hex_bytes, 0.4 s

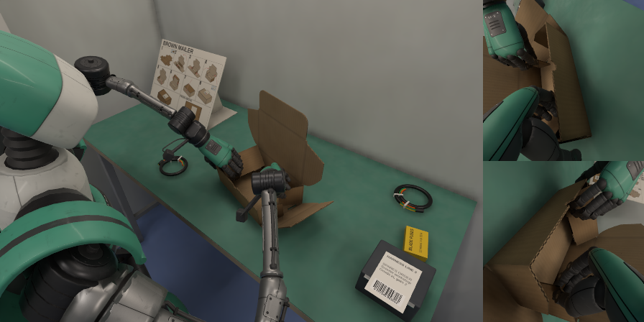R 86 610 595, 56 79 25, -49 7 87, 0, tips 17 38 124, 21 54 125, 4 49 124, -10 37 115, -28 50 109. L -84 620 711, 14 92 37, -82 -10 57, 60, tips 15 -9 124, 21 -84 125, 4 -86 125, -13 -85 122, -27 -86 109. Base. Camera 668, -3 63 77, 100 5 0

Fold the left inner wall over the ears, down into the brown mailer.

800800800800800800FFF8008008008008008008008008008008008008008008007C377D8168C898BA3A61180080080080C7FD7FF8038157FF800800800800800800800800800
